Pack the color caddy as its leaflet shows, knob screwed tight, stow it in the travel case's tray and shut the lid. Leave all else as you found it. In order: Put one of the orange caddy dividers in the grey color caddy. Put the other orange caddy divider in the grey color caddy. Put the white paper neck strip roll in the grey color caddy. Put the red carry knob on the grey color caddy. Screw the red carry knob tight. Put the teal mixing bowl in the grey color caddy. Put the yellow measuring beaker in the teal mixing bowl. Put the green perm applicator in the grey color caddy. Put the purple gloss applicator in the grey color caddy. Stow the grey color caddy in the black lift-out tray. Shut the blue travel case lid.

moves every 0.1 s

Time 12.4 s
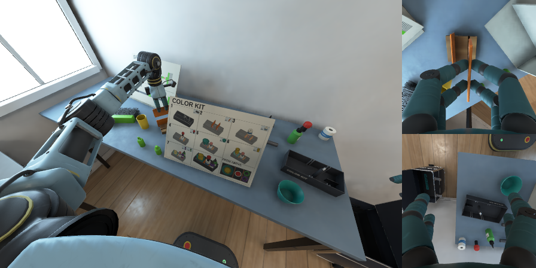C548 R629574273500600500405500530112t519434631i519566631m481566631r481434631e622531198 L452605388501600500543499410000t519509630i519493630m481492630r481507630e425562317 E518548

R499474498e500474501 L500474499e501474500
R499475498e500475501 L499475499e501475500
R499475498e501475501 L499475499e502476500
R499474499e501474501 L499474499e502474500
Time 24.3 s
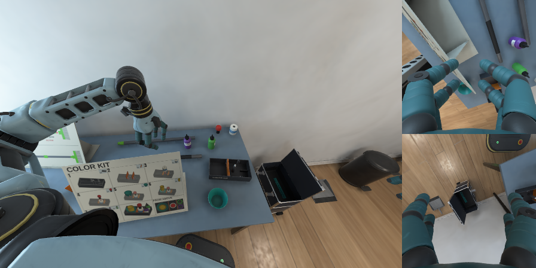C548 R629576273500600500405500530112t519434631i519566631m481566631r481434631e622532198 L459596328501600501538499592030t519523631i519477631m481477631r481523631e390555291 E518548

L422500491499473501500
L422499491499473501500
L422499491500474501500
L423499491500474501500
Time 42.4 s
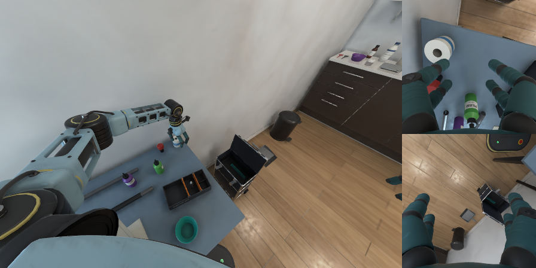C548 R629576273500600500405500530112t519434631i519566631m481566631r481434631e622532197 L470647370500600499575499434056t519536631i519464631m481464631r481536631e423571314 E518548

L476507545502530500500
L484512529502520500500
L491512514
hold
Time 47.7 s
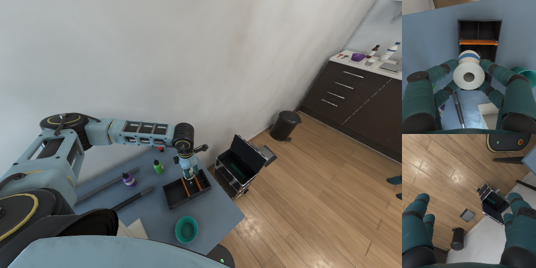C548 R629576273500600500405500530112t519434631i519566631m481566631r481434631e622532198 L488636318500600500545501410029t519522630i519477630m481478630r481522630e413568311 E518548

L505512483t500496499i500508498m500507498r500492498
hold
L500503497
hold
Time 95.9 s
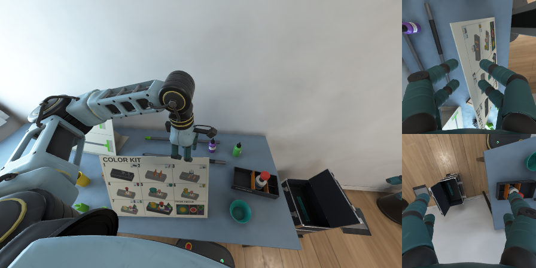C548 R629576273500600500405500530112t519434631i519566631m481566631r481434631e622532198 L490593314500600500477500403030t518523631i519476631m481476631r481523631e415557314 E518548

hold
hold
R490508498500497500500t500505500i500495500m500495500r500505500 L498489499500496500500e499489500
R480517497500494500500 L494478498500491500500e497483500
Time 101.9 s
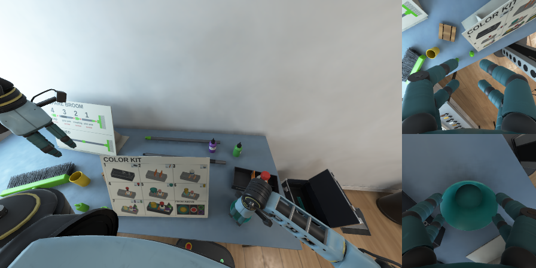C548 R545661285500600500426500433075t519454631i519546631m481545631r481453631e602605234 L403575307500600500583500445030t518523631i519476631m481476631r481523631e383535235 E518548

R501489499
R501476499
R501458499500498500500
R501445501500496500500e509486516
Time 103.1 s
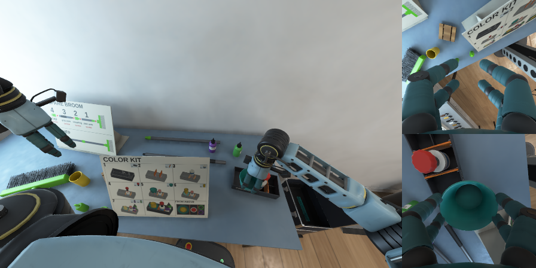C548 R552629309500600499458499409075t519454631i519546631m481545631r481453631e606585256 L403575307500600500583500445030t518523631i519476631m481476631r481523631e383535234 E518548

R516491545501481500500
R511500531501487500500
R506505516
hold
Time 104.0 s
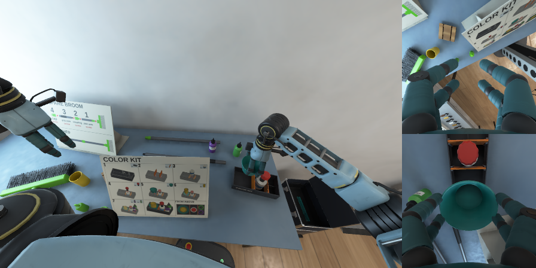C548 R557628322500600500475500403075t519454631i519546631m481545631r481453631e603581262 L403575307500600500583500445030t518523631i519476631m481476631r481523631e383535234 E518548

R499508499501499500500
R498518500
R497529500501499499500
R498538500
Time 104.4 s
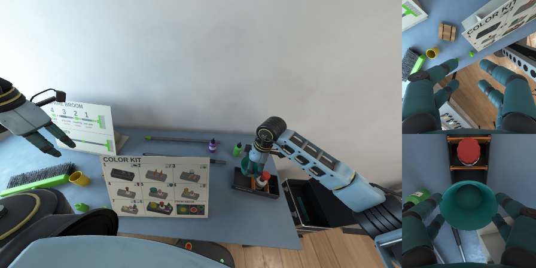C548 R556632323500600500476500403075t519454631i519546631m481545631r481453631e602583262 L403575307500600500583500445030t518523631i519476631m481476631r481523631e383535234 E518548

R499543499
R501545499
R501545498
R501542498
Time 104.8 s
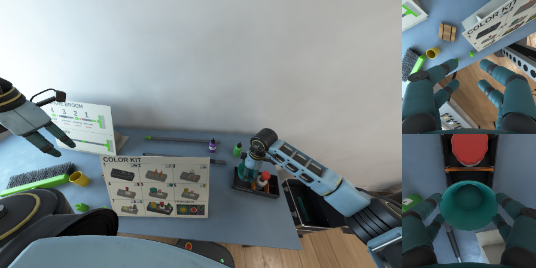C548 R556644323501600500476500403075t519454631i519546631m481545631r481453631e600587260 L403575307500600500583500445030t518523631i519476631m481476631r481523631e383535234 E518548

R500535498
R500527499
R501522499
R501519499
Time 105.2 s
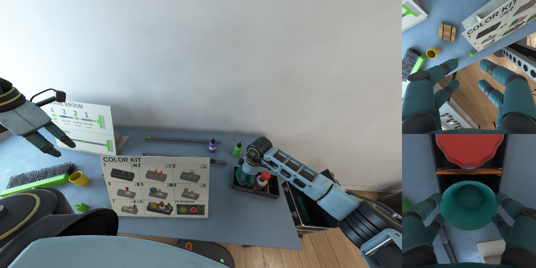C548 R556655323501600500476501403075t519454631i519546631m481545631r481453631e598590260 L403575307500600500583500445030t518523631i519476631m481476631r481523631e383535234 E518548

R501514498
hold
hold
R500502499
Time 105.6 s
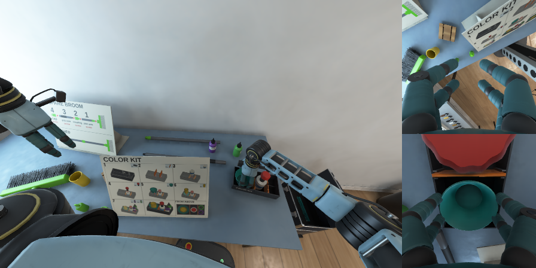C548 R556659323501600500476501403075t519454631i519546631m481545631r481453631e597591260 L403575307500600500583500445030t518523631i519476631m481476631r481523631e384535234 E518548

hold
hold
R501500499500500500500
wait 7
Ri501484500m501486500r501515500 L500501499t500501500r500501500
Rt500504500i500492500m500493500r500507500 L493509500500498500500t500513500i500488500m500488500r500513500
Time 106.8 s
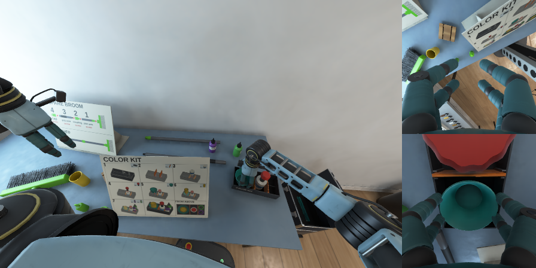C548 R556659323501600500476500403075t519454631i519546631m481545631r481453631e597591260 L403575307500600500583500445030t518523631i519476631m481476631r481523631e384535235 E518548

R501498499t500499500i500501500m500501500r500499500 L485519502500496500500t500516500i500484500m500485500r500516500
R500489499501500501500t500498500i500503500m500503500r500498500 L474532505501493500500i500486500m500486500
R500476498t500496500i500505500m500505500r500496500 L466542507501492500500
R502458496t500496500m500504500r500496500 L460550509501490501500
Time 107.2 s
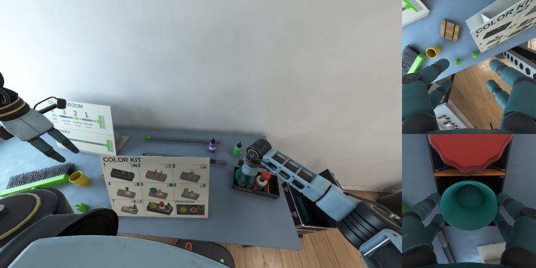C548 R556657323501600501476501403081t519452631i519549631m481548631r481450631e598591259 L396583309501600500587499450059t518538631i519462631m481463631r481537631e384535233 E518548

R505445492500500501500i500503500m500503500 L456554509501490501500
R515442481t500498500i500502500m500503500r500499500 L455556509501489501500
R525446470 L455556509501489501500
R534452459t500499500i500501500 L455556509501489501500e493512519
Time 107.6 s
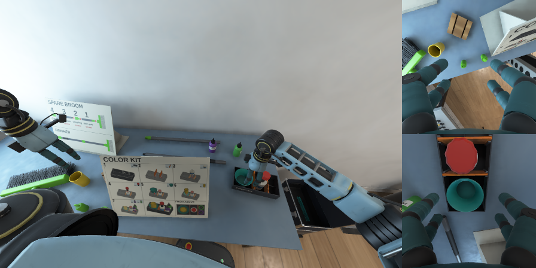C548 R559640318500600502476501403087t519448631i519552631m481551631r481448631e606585256 L382601312501600500592499460061t518539631i519461631m481461631r481539631e383536236 E518548

R538457452 L455556509501489502500
R540460449 L454557509501489502500
R541461448 L454557510501489502500
R541461449 L454557510501489502500
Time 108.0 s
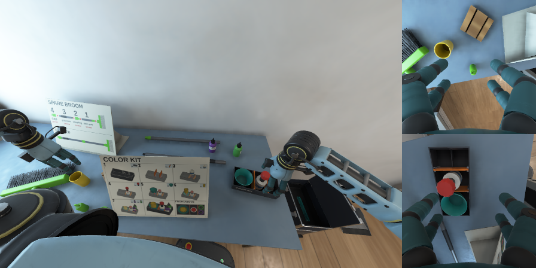C548 R571627304500600502476502403088t519448631i519552631m481552631r481448631e618579243 L368619316501600500596499472061t518539631i519461631m481461631r481539631e380540244 E518548

R541461449 L454557510501489502500
R541462448 L456556509501490502500
R541462448 L461553508501491502500
R541462447 L471545506501493502500
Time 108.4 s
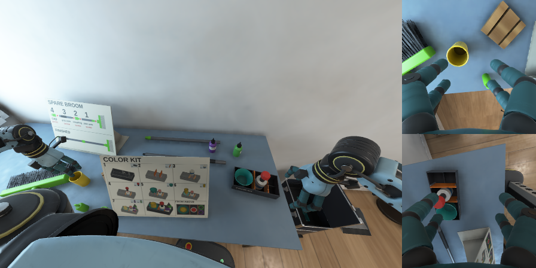C548 R584615288500600502476502403088t519448631i519552631m481552631r481448631e627568224 L354637319501600499599499483061t518539631i519461631m481461631r481539631e379547256 E518548

R541461448 L483536504
R541461448 L492522501
R541461448 L497511500
R541461448
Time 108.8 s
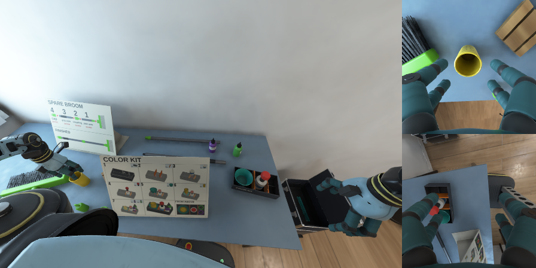C548 R596603273500600501476501403088t519448631i519552631m481552631r481448631e627551202 L349646320500600500599500487061t518539631i519461631m481461631r481539631e379550263 E518548

R541461448e468454430
R541460448e462464435
R540461448
R540461448
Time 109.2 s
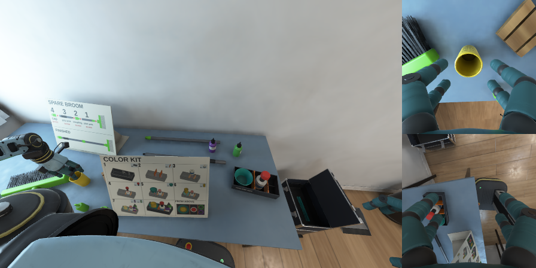C548 R609590257500600501476501403088t519448631i519552631m481552631r481448631e616538180 L349647320500600500599500486061t518539631i519461631m481461631r481539631e379550263 E518548

R540461448
R540462450
R537466453
R530478462
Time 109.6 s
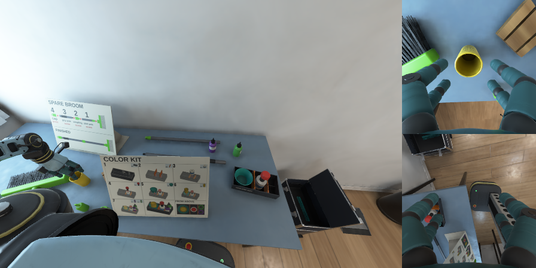C548 R621578242500600501476501403088t519448631i519552631m481552631r481448631e604535168 L349647320500600500599500486061t518539631i519461631m481461631r481539631e379550264 E518548

R521491473
R513499484
hold
hold
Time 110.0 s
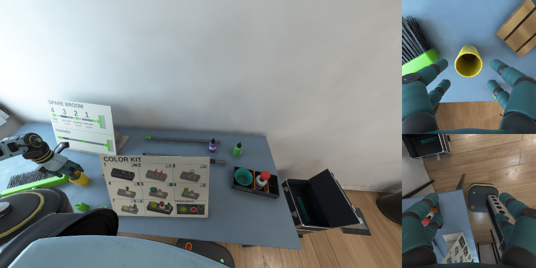C548 R627576235500600501476501403088t519448631i519552631m481552631r481448631e600534165 L349647321500600500599500486061t518539631i519461631m481461631r481539631e379550264 E518548

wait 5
L501500500
hold
hold
L500511500t500498500i500503500m500503500r500497500
L500521499t500494499i500508499m500509499r500491499
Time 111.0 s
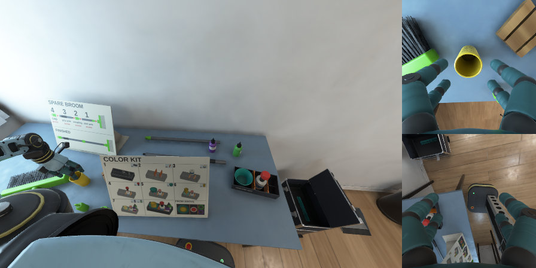C548 R627576235500600500476500403088t519448631i519552631m481552631r481448631e600534165 L349647321500600500599500487061t518539631i519462631m481462631r481539631e379551264 E518548

L500528499t500498500i500502500m500503500r500497500
L499528498t500494499i500509499m500509499r500491499
L499520498500500500500t500500501i500499500m500498500r500501500
Lm500498500
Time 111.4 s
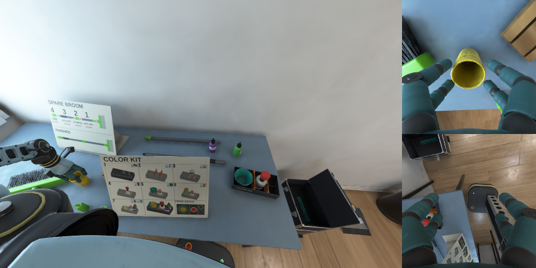C548 R627576235500600500476500403088t519448631i519552631m481552631r481448631e600534164 L349656320500600500599500487049t518533631i519468631m481469631r481531631e381554269 E518548

Lt500502500
Lt500494499i500506500m500506500r500494500
Lt500488499i500512500m500512500r500488500
Lt500488500
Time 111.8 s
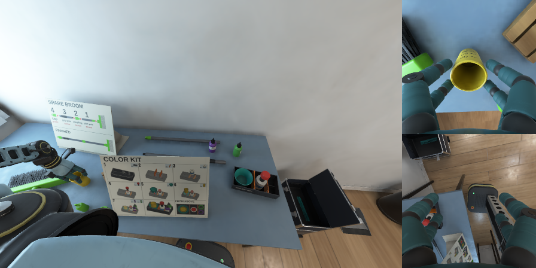C548 R627576235500600500476500403088t519448631i519552631m481552631r481448631e600534165 L349657320500600500599500486043t518530631i519470631m481470631r481529631e381554270 E518548

Lt500499500i500503500m500503500r500498500
Lt500497499i500507498m500507498r500494498
Lt500493497i500513496m500513496r500488496
Lt500490497i500515495m500515495r500485495
Li500514496m500514496r500486496
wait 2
L501490500
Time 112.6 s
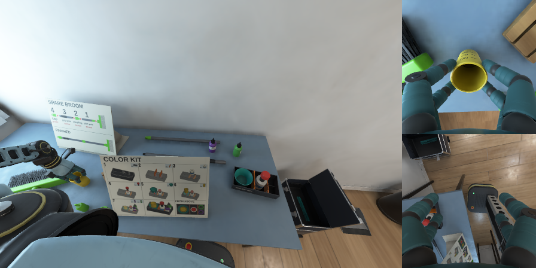C548 R627576235500600500476500403088t519448631i519552631m481552631r481448631e600534165 L349657320500600500599500486035t519526630i519475630m481475630r481525630e381554270 E518548

L501479500
L501465500e495490478
L501457500e495490474
L500458500
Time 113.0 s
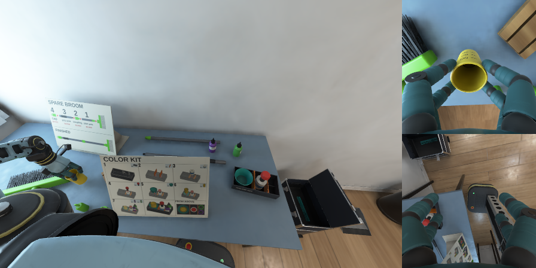C548 R627576235500600500476500403088t519448631i519552631m481552631r481448631e600534165 L349649320500600500599500486035t519526630i519475630m481475630r481525630e380551264 E518548

L500465499
L500478499
hold
hold
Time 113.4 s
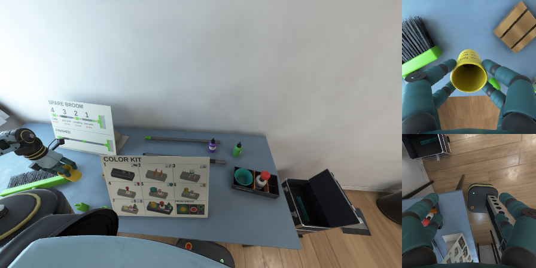C548 R627576235500600500476500403088t519448631i519552631m481552631r481448631e600534165 L349640320500600500599500486035t519526630i519475630m481475630r481525630e379549260 E518548

hold
hold
B500500499
B501500492
B502501480
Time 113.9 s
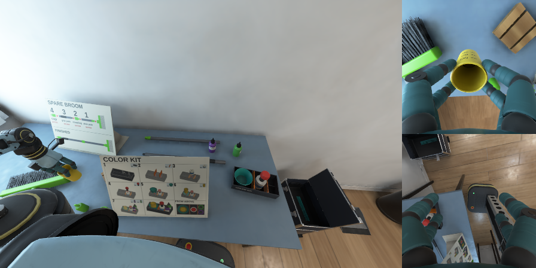C548 R627576235500600500476500403088t519448631i519552631m481552631r481448631e600534165 L349640320500600500599500486035t519526630i519475630m481475630r481525630e379549260 E518548

B503502464
L501499501 B504502451
B506503439
B506503431
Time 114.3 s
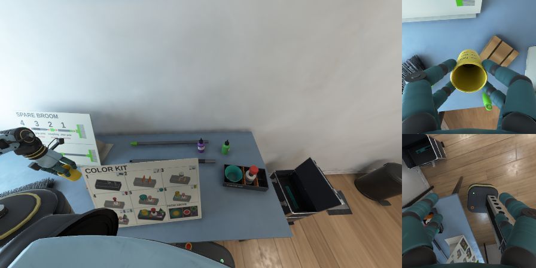C548 R627576235500600500476500403088t519448631i519552631m481552631r481448631e600534165 L349640320500600500599500486035t519526630i519475630m481475630r481525630e379549260 E518548

L501499500499500500500 B507503426
B507503425
B507503426
B506503431
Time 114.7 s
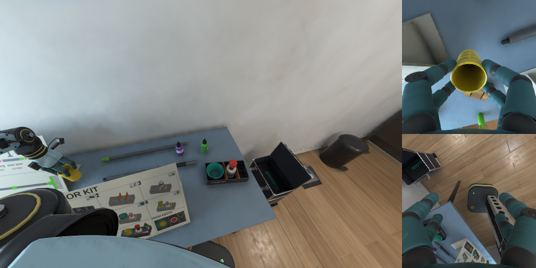C548 R627576235500600500476500403088t519448631i519552631m481552631r481448631e600534164 L349640320500600499599500486035t519526630i519475630m481475630r481525630e379549260 E518548

B505503439
B504503450
B504502463
B502501478
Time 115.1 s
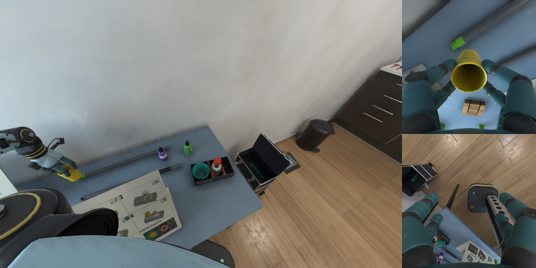C548 R627576235500600501476500403088t519448631i519552631m481552631r481448631e600534165 L349640320500600499599500486035t519526630i519475630m481475630r481525630e379549260 E518548

hold
hold
L500499498501500500500
hold
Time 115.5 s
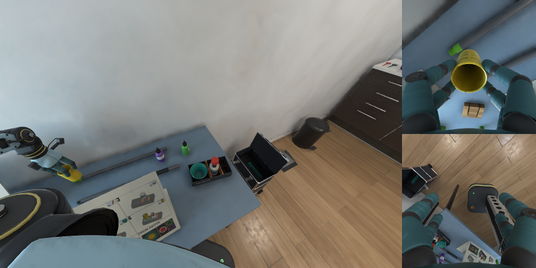C548 R627576235500600500476500403088t519448631i519552631m481552631r481448631e600534165 L349640320500600499599500486035t519526630i519475630m481475630r481525630e379549260 E518548

hold
hold
L502488500500499500500
L506477500500497500500
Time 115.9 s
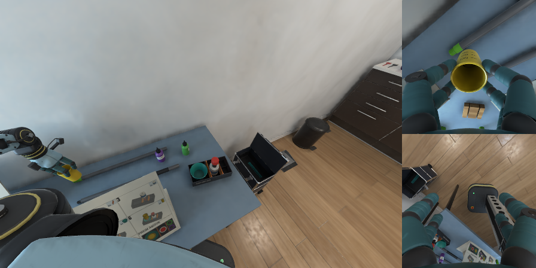C548 R627576235500600500476500403088t519448631i519552631m481552631r481448631e600534165 L349639320500600500599500487035t519526630i519475630m481475630r481525630e379549259 E518548

L521469501500495500500
L538469502500494500500
L555476503500494500500
L566484504500494500500e501490486
